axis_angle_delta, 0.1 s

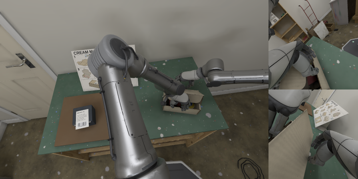R 649 -43 90, 1 1 -100, 35 93 1, 38, tips 15 26 133, 24 81 135, 7 80 135, -11 82 131. L 505 20 92, 0 0 -100, 21 98 0, 40, tips 14 -23 134, 25 -78 135, 6 -79 135, -11 -79 131. Base. Camera 184 251 823, 54 3 -84, -4 -100 -6

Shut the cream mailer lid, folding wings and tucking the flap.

right position: -0.3 0.0 0.5; rotation: -0.92 0.20 0.35 0.4; gripper: 4.2; thumb: -0.1 -0.4 0.0; index: 0.1 0.0 0.0; middle: 0.0 0.0 0.0; ring: 0.0 0.0 0.0
left position: 0.0 0.1 -0.2; rotation: -0.06 0.25 0.97 0.3; thumb: 0.0 0.0 0.0; index: 0.0 0.0 0.0; middle: 0.0 0.0 0.0; ring: 0.0 0.1 0.0
base: 0.0 0.0 0.0
